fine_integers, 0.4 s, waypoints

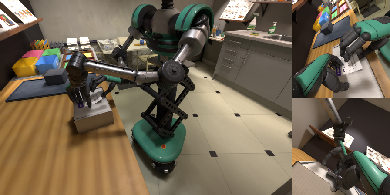R 507 62 938, 85 9 -51, 51 2 86, 38, tips 15 17 124, 21 71 125, 4 70 125, -13 70 122, -27 72 109. L 567 87 920, -1 13 -99, -15 98 13, 57, tips 15 -11 124, 21 -83 125, 4 -83 125, -12 -84 121, -27 -86 109. Base. Camera 630 656 1291, -47 -68 -57, -82 57 0
50683,6181,93778,15578,16644,9738,3842,1491,1710,12357,2072,7055,12482,360,7049,12509,-1260,7044,12160,-2743,7243,10940,56749,8653,91995,2350,-31227,-2030,5736,1451,-1053,12441,2091,-8285,12534,406,-8292,12505,-1228,-8385,12140,-2733,-8593,10927,0,0,0

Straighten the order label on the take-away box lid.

50784,6147,93693,15593,16659,9723,3101,1494,2452,12439,2071,6908,12531,361,6903,12507,-1257,7004,12138,-2745,7228,10938,56741,8730,91338,2359,-31128,-2259,6071,1458,-1039,12441,2128,-8614,12542,420,-8607,12612,-1225,-8404,12142,-2778,-8610,10958,-2,1,-1
